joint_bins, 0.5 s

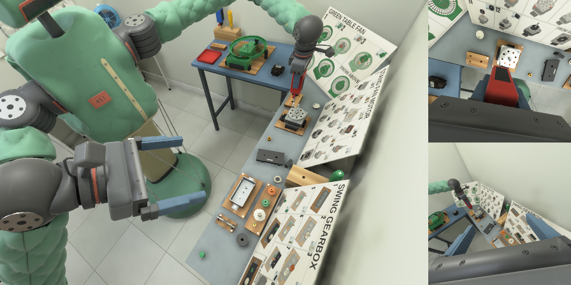R joints 59 34 -27 123 -100 79 6, 694 -62 524, 38 79 -48, 90 -43 0, 110. L joints 82 85 -84 116 -91 89 42, 610 549 223, 0 0 -100, 17 -99 0, 42. Torso joints 703. Camera 880 -112 824, -49 32 -81, 73 65 -18

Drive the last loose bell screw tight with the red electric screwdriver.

128 128 128 128 128 128 128 255 128 128 128 128 128 128 128 72 128
